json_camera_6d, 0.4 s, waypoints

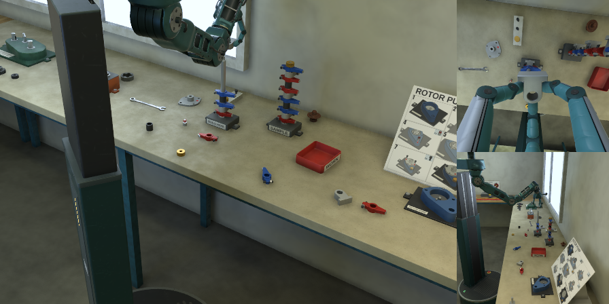R 1 -388 1942, 2 78 62, 53 51 -67, 30, tips 0 -24 151, 20 12 151, -19 11 151. Base. Camera 1037, 2 -85 -53
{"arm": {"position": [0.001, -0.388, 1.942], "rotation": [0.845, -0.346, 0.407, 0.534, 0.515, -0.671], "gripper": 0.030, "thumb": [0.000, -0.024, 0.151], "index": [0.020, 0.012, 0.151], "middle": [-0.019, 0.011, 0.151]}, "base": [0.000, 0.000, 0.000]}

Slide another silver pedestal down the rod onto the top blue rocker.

{"arm": {"position": [-0.013, -0.394, 1.952], "rotation": [0.902, -0.216, 0.375, 0.432, 0.487, -0.759], "gripper": 0.015, "thumb": [0.001, -0.014, 0.147], "index": [0.010, 0.000, 0.145], "middle": [-0.015, 0.008, 0.149]}, "base": [0.000, 0.000, 0.000]}
